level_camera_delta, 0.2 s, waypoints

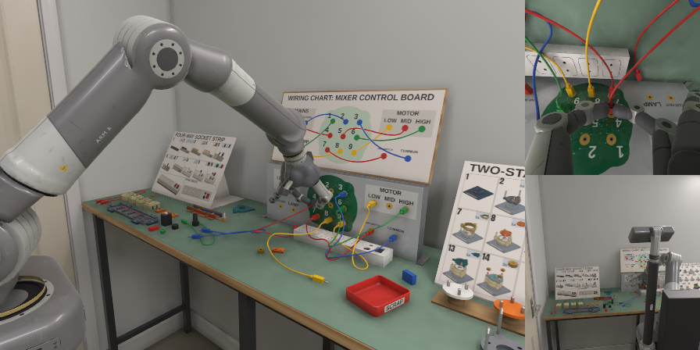R 143 311 992, 31 85 42, -77 -4 64, 4, tips 0 -17 159, 30 122 159, 0 10 159, -30 124 157. Base. Camera 416, 0 22 98, 100 1 0

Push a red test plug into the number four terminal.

R502500505500500500496t500516489i500502499m500478486r500500500 B500500500
